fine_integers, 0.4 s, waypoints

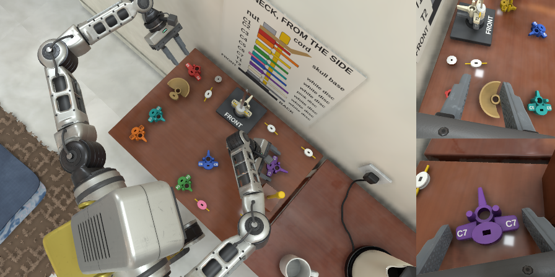R 546 -55 16, 43 -58 -70, -80 -60 0, 94. L 443 408 187, 19 -66 -73, -96 -27 0, 40. Base. Camera 263 -67 1117, 12 19 -97, 86 -52 0
54565,-5471,1631,23334,-11717,9809,9378,44304,40844,18656,20510,-15492,8108,4015,0,0,0

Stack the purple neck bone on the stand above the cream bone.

54576,-5500,1813,23384,-11645,9839,6478,44303,40843,18658,20511,-15493,8108,4015,4,5,1
